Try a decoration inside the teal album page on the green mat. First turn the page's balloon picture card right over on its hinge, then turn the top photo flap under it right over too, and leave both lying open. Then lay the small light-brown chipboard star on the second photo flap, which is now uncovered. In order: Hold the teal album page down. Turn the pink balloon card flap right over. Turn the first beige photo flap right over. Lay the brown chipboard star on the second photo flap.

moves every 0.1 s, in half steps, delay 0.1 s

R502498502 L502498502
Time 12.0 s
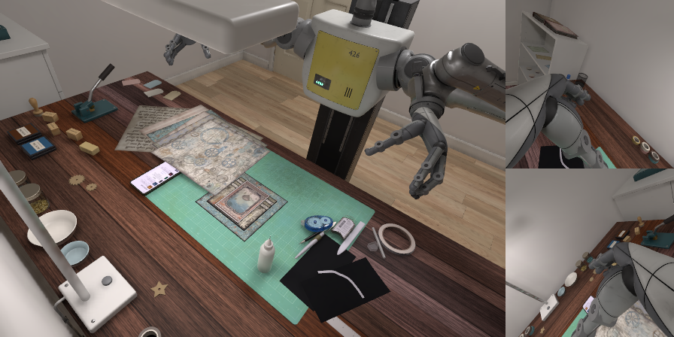C543 R457590471502539408402517506104t509490633i525612635m507613635r489613631e463608589 L575592356425555463457502590103t509510633i525388635m506387635r489387631e683581378

Ri499500500m500498500
Ri497500500m499479498r500489501
Ri494500500m498453484r499455493
Ri493500499m500442458r499437468
Rm501459454r500448443
Rm502484468r500477450
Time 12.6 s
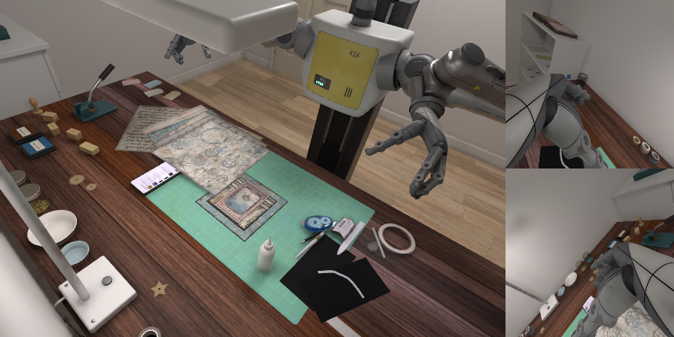C543 R457590471502539408402517506077t509490633i518612634m505555605r488555611e463608589 L575592356425555463457501590103t509510633i525388635m506387635r489387631e683581378

Rm501496488r501495478
Rm500499493r501500493
Rm500500495r501500497
hold
Li500499500
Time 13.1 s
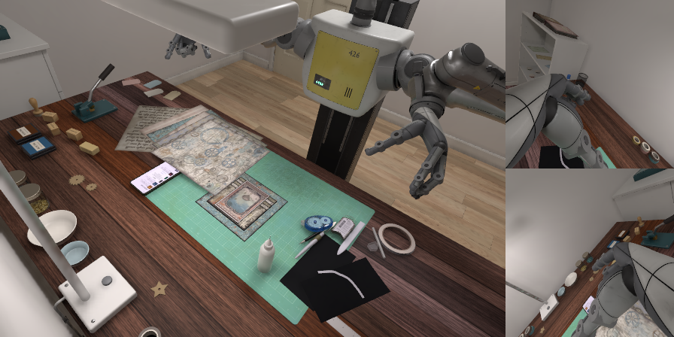C543 R457590471502539408402517506074t509490633i517612634m507547581r489543572e463608589 L575592356425555463457501590103t509510633i525388635m506387635r489387631e683581378

Lt502485504i501493497m500495500r500499500
Lt507453504i502476488m500484497r499490497
Lt514419492i503465478m499469492r497482494
Lt518408470i503465473m498461482r494467482
Lt515431464m498466479r494470480
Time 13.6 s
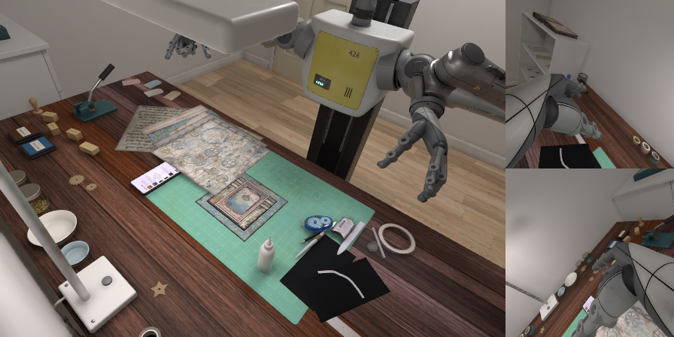C543 R457590471502539408402517506074t509490633i517612634m507547580r489543571e463608589 L575592356425555463457501590060t522432629i528356616m506355627r485366624e683581378

Lm499484488r496482486
Li500496496m500495495r498493494
Lt500502501i496511510m500509507r500501501
Lt498514501i490542526m499550521r501527516
Lt495532495i490578528m500598501r504582514
